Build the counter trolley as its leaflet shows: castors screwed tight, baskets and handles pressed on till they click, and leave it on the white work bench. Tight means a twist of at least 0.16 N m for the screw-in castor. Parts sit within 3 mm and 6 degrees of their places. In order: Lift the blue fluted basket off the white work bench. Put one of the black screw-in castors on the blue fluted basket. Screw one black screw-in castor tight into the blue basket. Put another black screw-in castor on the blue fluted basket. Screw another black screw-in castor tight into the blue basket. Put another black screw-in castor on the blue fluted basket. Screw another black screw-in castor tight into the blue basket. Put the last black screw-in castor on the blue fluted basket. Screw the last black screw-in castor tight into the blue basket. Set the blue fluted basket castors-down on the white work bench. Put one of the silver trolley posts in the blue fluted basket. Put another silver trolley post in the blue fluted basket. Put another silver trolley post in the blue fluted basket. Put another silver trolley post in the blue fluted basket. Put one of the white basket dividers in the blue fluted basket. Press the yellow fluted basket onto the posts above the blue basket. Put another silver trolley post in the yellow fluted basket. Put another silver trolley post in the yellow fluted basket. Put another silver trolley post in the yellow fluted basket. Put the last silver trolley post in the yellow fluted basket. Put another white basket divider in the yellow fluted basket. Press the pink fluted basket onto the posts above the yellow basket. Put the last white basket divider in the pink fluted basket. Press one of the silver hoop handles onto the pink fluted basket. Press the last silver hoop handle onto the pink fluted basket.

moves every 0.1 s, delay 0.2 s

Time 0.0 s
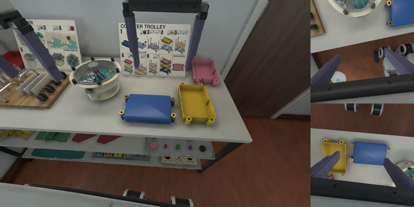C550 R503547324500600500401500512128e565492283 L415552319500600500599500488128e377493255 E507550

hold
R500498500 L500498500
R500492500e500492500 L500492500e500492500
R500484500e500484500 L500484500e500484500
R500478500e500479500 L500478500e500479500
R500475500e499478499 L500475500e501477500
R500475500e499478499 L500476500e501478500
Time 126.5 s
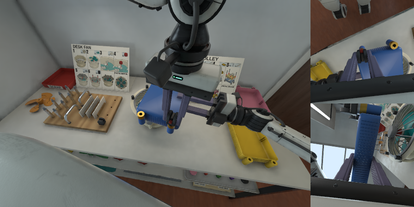C548 R518580328405499531499600500044e614566240 L511571299500600500414500551027e439488311 E523548

R492499501501494500500 L500500499499556501500
R492500501501494499500 L500501500499556500500
R492500501500494499500 L500501500499556500500e501515508
R492499500501494500500 L500500499500556501500
R492499500501494500500 L500500500500556501500
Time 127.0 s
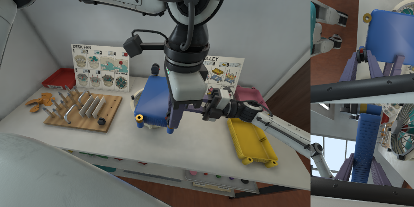C548 R514581329402498518498600500044e609565248 L511571299501600500503500600027e438498318 E523548

R493500500500494499500 L500500500500556501500
R492500501500494499500 L500500500500556501500e503511505
R492500500500494500500 L500500500500556501500
R492499500500494500500 L500500500500556501500
R493500500500494500500 L500500500500556500500
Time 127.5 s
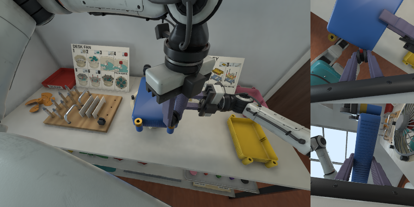C548 R510580329400498504498600501044e602564256 L511571299500600500589500545027e439506322 E523548

R492500500501494500500 L499500500500557500500e504510503
R492499499501494500500 L499500500501557500500
R493499499500494500500 L500499500501556500500
R493500499500494500500 L500500500500556501500
R493500499500494500500 L500500501500556501500e504510503
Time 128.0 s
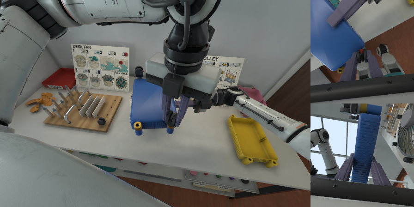C548 R506580329400499491499600501044e594563264 L511571299500600500582500442027e441513324 E523548

R493500498500494500500 L500500500500556500500
R493499498501494500500 L500500500501552500500
R495499499501496500500 L500500500501532500500
L500499501500511500500
hold
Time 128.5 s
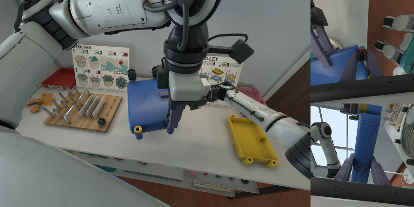C548 R503581328402499479499600500044e583562270 L511572299500600500496500400027e443520326 E523548

R500500499
L500500500
L500500500501500501525
hold
hold
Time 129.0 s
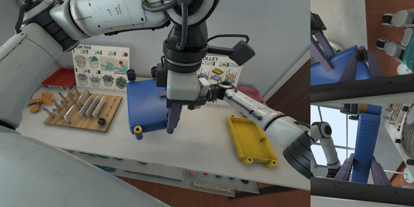C548 R503581328402499479499600500044e582562271 L511572299501600500492500400027e442521326 E523548

hold
hold
hold
L500500499500496500500
R503498501499503502500 L500500500500476500500e498492498
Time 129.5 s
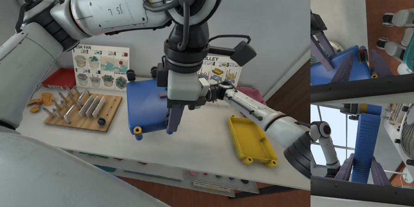C548 R502581328402500479500600501044e582562271 L511571299500600500492500400052e443520326 E523548

R506498502499506502500 L500500500500455500500
R508499502500507501500 L501500499500446500500
R507499501500507501500 L500500499500444500500
R507499501500507501500 L500500500500444499500e496486496
R507498501500506501500 L500500500500444499500
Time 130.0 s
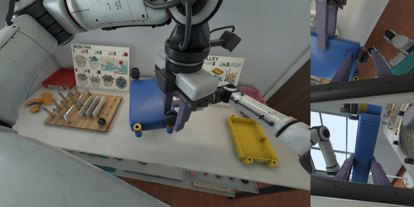C548 R505581329401499488499600500044e589562267 L511571299500600500556500417052e442517325 E523548

R507498500500506501500 L500499499500444500500
R507499500500506501500 L500500500500444500500
R508499500501506501500e516499488 L501500500500444500500e497486496
R508498500501506501500 L500500500500444500500
R507498500500507501500 L500499500501444499500
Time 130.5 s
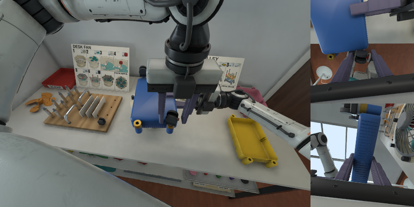C548 R509581329400499501499600500044e598564260 L511572299500600500600500510052e441510323 E523548

R507499500500507501500 L500500499500444499500e498485493
R508499499500506501500 L500500500500444500500
R508499499500506501500 L500499500500444500500
R507499499500506501500 L500500500500444499500
R507499498501506501500 L499500500500444500500e498484491
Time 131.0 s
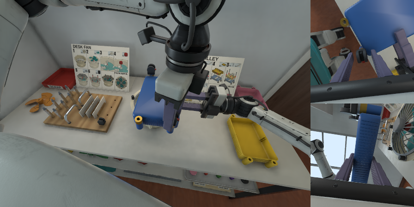C548 R513580329401499514499600500044e606563252 L511571299500600500538500592052e439502320 E523548

R507499498501507501500 L500500500501444500500
R507499499500507501500 L501500500501444500500
R507499498500506501500 L500500500500444500500
R507498498501506501500 L499499500500444499500e499482488
R507498498501506501500 L499499499501444499500
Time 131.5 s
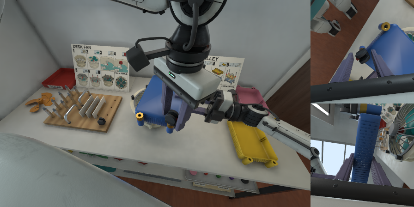C548 R517580329404499528499600500044e612564244 L511571299500600500437500578052e439494315 E523548

R507499497500506501500 L499500499501444500500
R507499498500507501500 L500500500500444500500e503483485
R506499498501507501500 L500500500500444500500
R506499497501506501500 L500499500500445500500
R506499497501505501500 L500499500500448500500
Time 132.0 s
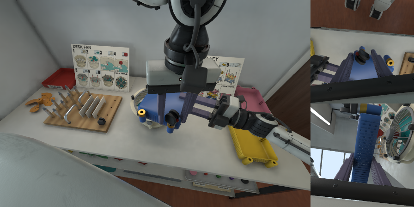C548 R521580328409499540499600500044e617565236 L511571299500600500402500481052e439484308 E523548

R504499498500503501500 L500500500500468500500
L500500499500489500500
hold
R500499500501500500500
R500499499
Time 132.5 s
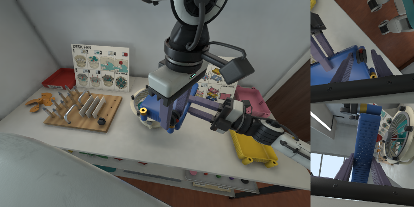C548 R523580327411499546499600500044e618566231 L511571299500600500431500428052e441478302 E523548

hold
L500500500500501500464
hold
hold
hold
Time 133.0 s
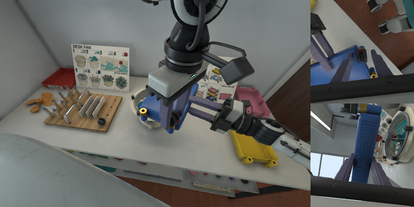C548 R523581327411499546500600501044e619566231 L511571299500600500430500429052e441478302 E523548

hold
hold
L499500500500503500500
R497499501501498501500 L499500500500523500500
R494499502501494501500 L500500499500545500500e497512513
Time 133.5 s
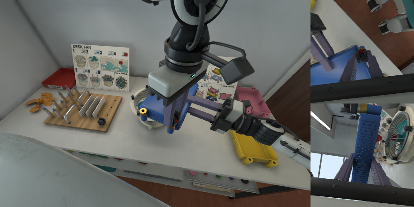C548 R523581327411499546500600501044e619566231 L511571299500600500429500429027e441478302 E523548

R493499503501493501500 L500500500500555500500
R493499503500494501500 L500500500499556500500
R493499502500494500500 L500500500499556500500
R493498502501494500500 L500500500499556500500
R493499502501494500500 L500501499499556501500e500516511
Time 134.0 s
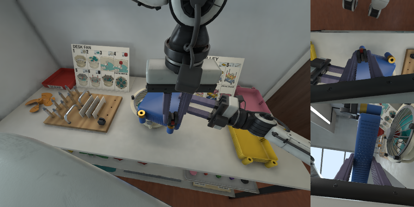C548 R520581328407499536499600500044e616566237 L511571299500600500401500510027e439485309 E523548

R493499501501493500500 L500501499499556501500
R493499501501494500500 L500500499499556501500
R492499501501494500500 L499500500499556501500
R492499501501494499500 L500501499499556501500e502514509
R493499501501494499500 L500501499499556501500
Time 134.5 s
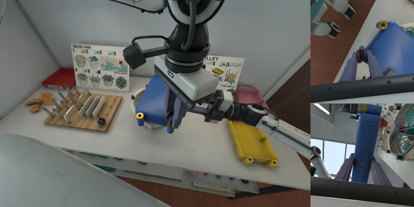C548 R516580329403498524498600500044e612565245 L511571299501600501462500592027e438494316 E523548

R492499501500494500500 L500501499500556501500
R492500501500494500500 L500501500500556501500
R493500501500494500500 L500500500499556501500e503513506
R493499500500494500500 L500500500499556501500
R492499500500494499500 L499500500500556501500
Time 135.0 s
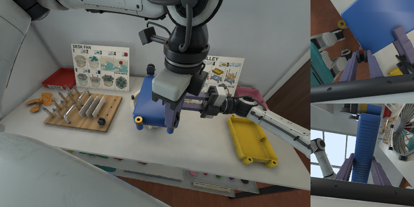C548 R512580329401498510499600501044e605564253 L511572299501600500563499578027e439503321 E523548

R492499500501493500500 L499500500500556501500
R492500500500494500500 L500500500500556501500e504511504
R493500499500494500500 L500500500500556501500
R493499499501494500500 L500500500500556501500
R492500499501494499500 L500500500501556500500e504510503
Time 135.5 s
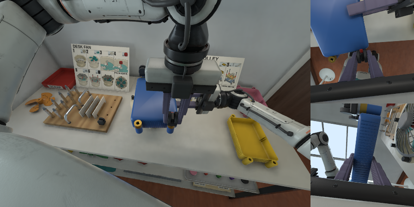C548 R508580329400498497498600500044e598563260 L511571299500600500598500482027e440511323 E523548

R492500499500493499500 L500500500500556500500
R492500498500493500500 L500500500500556501500
R493500499500494500500 L499500500500556501500
R494499498501495500500 L500500500500552501500e503508502
R496499499501497500500 L500500500501532500500
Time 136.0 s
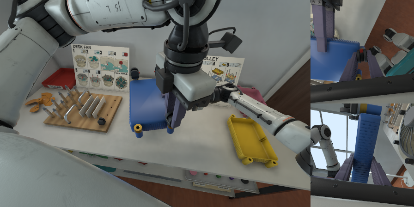C548 R504580328401499483499600500044e587562268 L511572299500600500531500405027e442518326 E523548

L500500500500511500500
hold
L500500500500500501500
hold
L500500500500500500525
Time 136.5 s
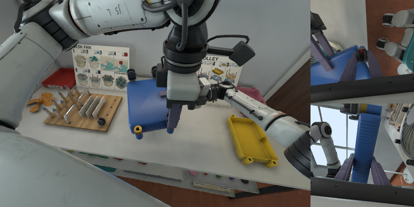C548 R503580328402499479499600500044e582561271 L511572299501600500492500400027e442520326 E523548

hold
hold
R500499500500500501500 L500500499500500501500
L500500499500496501500
R503499501499503501500 L500500500500476500500
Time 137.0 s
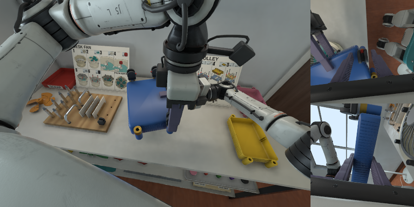C548 R503581328402500479500600501044e582561270 L511572299500600500492500400052e442520326 E523548

R506499501499506501500 L500500500500455500500
R508499501500507502500 L500500499500446500500e496487497
R507498501500507502500 L501499499500444500500
R507498501500506501500 L500499500500444500500
R507499501500506501500 L500500500500444500500
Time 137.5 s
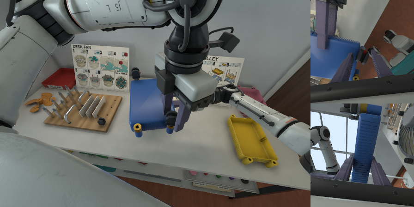C548 R505581329401499488499600500044e589562267 L511572299500600500556500417052e442517325 E523548

R508499501500506501500 L500500500500444500500e496487496
R508499500500506501500 L500500500501444499500
R507499500501507501500 L500500500501444500500
R507499500501507501500 L500500499500444500500e497486495
R508498500500506501500 L501499500500444499500
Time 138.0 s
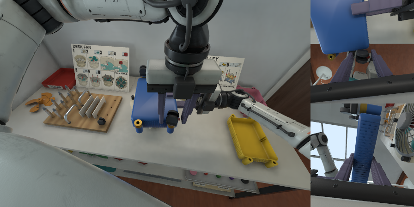C548 R509581329400499501499600500044e598563260 L511572299500600501599500510052e440510323 E523548

R507498499500506501500e513498488 L500499500500444499500
R507499499500506501500 L500500500500444500500
R507499499500506501500 L500500500500444500500e498485493
R507499499500506501500 L500500500500444500500
R507499499500507501500 L499500500501444500500
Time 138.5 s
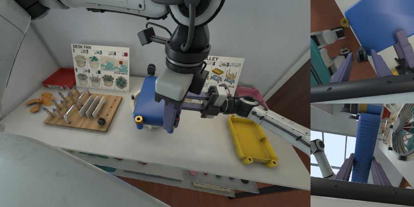C548 R513580329401499514499600500044e606563252 L511572299500600500538500592052e440503320 E523548

R507499499501507501500 L500500500501444500500e498484491
R508498498501506501500 L500500499501444499500
R507498498500506501500 L500499500500444499500
R507499498500506501500 L499499500500444500500e500483489
R507499498501506501500 L500500500500444500500
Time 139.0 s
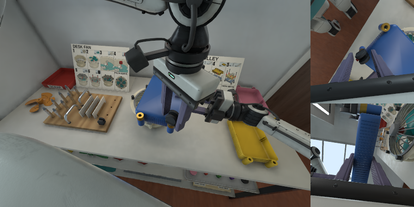C548 R517580329404499527499600501044e612564245 L511572299500600500437500578052e439494316 E523548

R507499497501507501500 L500500500501445500500
R507499497500507501500 L499500500500445500500e502481484
R507499497500506501500 L500500499500444500500
R506499497501506501500 L500499499501444500500
R506498498501506501500 L500500500501448500500
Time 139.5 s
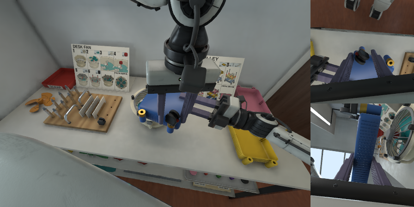C548 R521580328408499540499600500044e617565236 L511572299500600500402500482052e439485309 E523548

R504499498 L499500500500468500500
R501499499 L499500500500489500500
R500499500500500500500
R499499500
hold
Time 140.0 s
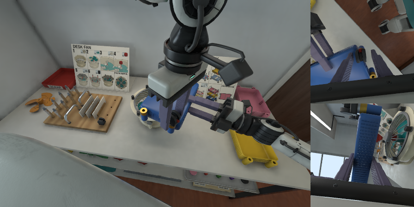C548 R523580327411499546499600501044e618566231 L511572299500600500430500428052e441478302 E523548

R500499500501500501500
hold
L500500500500500500464
hold
hold
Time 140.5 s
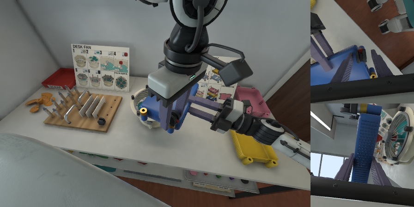C548 R523580327411499546499600501044e619566231 L511572299500600500430500429052e441478302 E523548

hold
hold
L500500499
R499499501501499501500 L500499499500513500500
R496499502501496501500 L500499499499536500500
R494499503500494500500 L500500499499551500500
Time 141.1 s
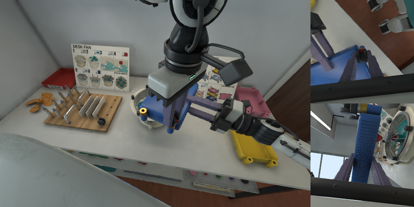C548 R523580327411499546499600501044e619566231 L511572300500600500430500429027e441478302 E523548

R494500504501494500500 L500500500499556500500
R493499503501494500500 L499500499499557501500
R493499502501494500500 L499500498499557501500e499517513
R493500502501494500500 L499500499499556501500
R493500502500494500500 L499500499499556501500
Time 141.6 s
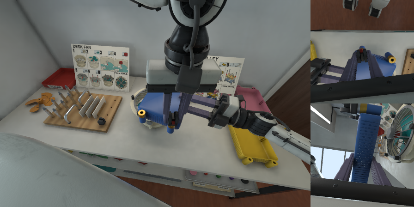C548 R520580328407499536499600501044e616565238 L511572300500600501401500510027e439487310 E523548

R494500503501494500500 L500500499499557501500
R493500502501493500500 L499500499499557501500e502515510
R493500502500493499500 L499500499499556501500
R493499501501494499500 L499500499500556501500
R493500501501494500500 L499500499500556501500
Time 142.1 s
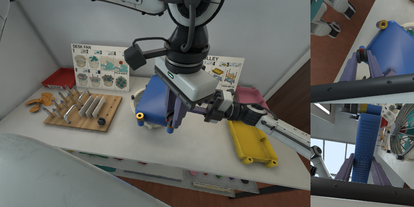C548 R516580329403498523498600501044e611565246 L511572299501600500462500593027e438496317 E523548

R493500500500493500500 L499500499500556502500e504513506
R493500501500493499500 L499500499500557501500
R493500500500493499500 L499500499500557501500
R493500500500494500500 L499499500501556501500e505511505
R493500500500494500500 L500499500501556501500
